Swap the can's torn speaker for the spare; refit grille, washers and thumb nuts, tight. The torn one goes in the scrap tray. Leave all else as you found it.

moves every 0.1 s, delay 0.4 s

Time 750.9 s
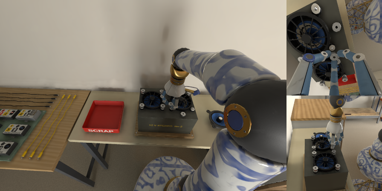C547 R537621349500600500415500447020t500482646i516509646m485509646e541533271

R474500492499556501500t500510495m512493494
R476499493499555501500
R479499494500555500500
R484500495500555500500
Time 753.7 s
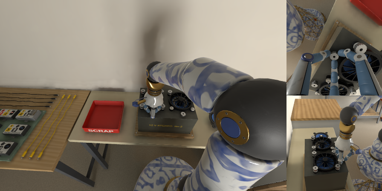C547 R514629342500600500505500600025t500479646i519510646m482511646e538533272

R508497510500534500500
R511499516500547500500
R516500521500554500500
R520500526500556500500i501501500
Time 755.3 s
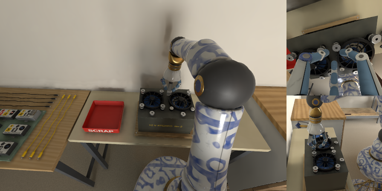C547 R540621374500600499561499421032t500476646i522512646m479512646e540540294

hold
hold
hold
R501504500
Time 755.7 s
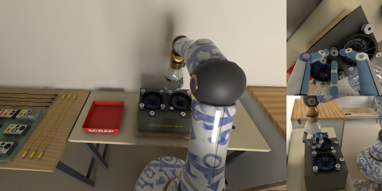C547 R542621377500600499531499405032t500476646i522512646m479512646e539542298

R501508500
R500511500
R500510500
R500506500
hold
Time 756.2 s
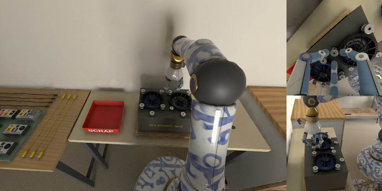C547 R542622377500600500531500405032t500476646i522512646m479512646e539542298

hold
R500500500
Rt500502500i499499500m502499500
Rt500504500i497498500m504498500
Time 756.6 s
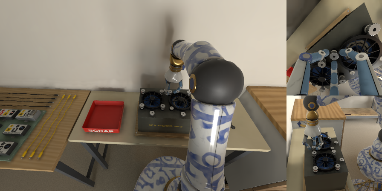C547 R542626377500600500531500405032t500476646i522512646m479512646e539543299

hold
Rt500504500i497498500m504498500
R500500500500499500500t500504500i497498500m504498500
Rt500504500i497498500m504498500
Rt500499500i497499500m499500500
R501501500500499500500i496498501m499500500
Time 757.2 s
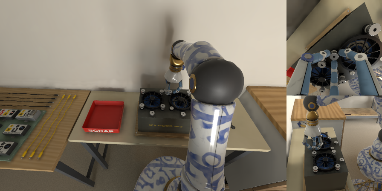C547 R542626377500600500531500405026t500480646i519511646m482510646e539543299

R501501500500497500500t500508497i492496496m510494495
R500500500500490500500t500516493i484491490m519489489
R500500500501481500500i484491489m520489489
R500499500501464500500
R500499499500448500500i485491491
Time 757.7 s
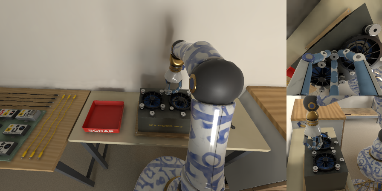C547 R542626377500600500532500405023t500480647i516509647m483510647e539543299

R500499500500440500500t500515493i484490490m520489489
R500499500500439500500t500517491i481489488m521488487
R500499500501438500500t500519490i479488486m524487485
R501499500501438500500t500520490i478487486m524486484
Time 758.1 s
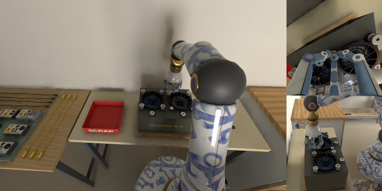C547 R542626377500600500559500419018t500483646i514509645m484509646e540542298

R501499499500439499500t500519490
R501499500500438499500e511501501
R501499500500438500500
R501499500500438500500
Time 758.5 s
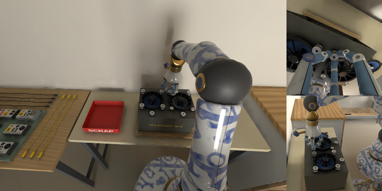C547 R542626377500600500600500494018t500483646i515508645m485509646e543542298

R500500500500439500500i476488485
R500500500500439500500
R500499500500439500500
R500499500500438500500
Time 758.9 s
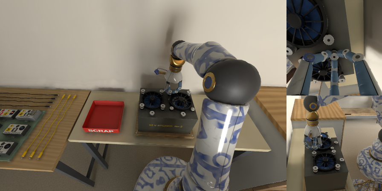C547 R542626377500600500566500575018t500483646i516508646m486509646e547543299

R501500500500438500500
R501500500500438500500
R501500499500439500500e513503501
R500500499500439500500
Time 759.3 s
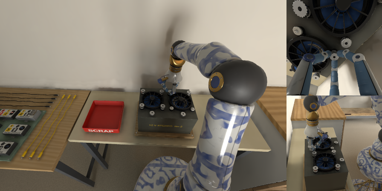C547 R542626377500600500483500599018t500483646i515508646m486509646e550543299

R500500500500438500500
R500500500500438500500
R501500500500438500500
R501500499500440500500
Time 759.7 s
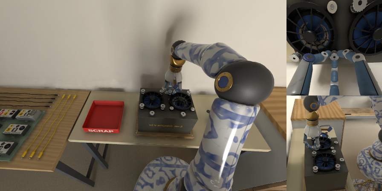C547 R542626377500600500412500548018t500483646i515508646m486509646e555544299

R501500499500447500500
R501500499500457500500t501519490i477488486m524485484
R500500500500475500500
hold
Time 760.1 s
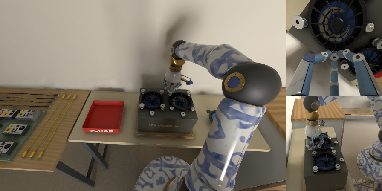C547 R542626377500600500408500461018t500484646i515509646m486509646e560546300

R500500499500499500500
Rt501514493i485491491m519489489
Rt500510495i489494494m514492493
R500499500t500504498i496498498m505497498
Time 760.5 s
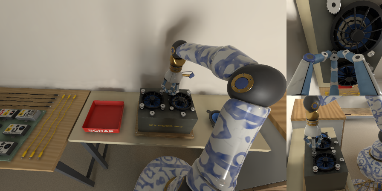C547 R542626377500600500447500415018t500483646i514509645m485509646e563547301

R500499500500501500500t500500499i500501500m500501500
R500498500500502500500t500499500i501501500m499500500
R500498500500504500500t500499500i501501500m499500500
R499498500500510500500t500498500i501501500m499500499
R499499500500519500500t500498500i502501500m498501499
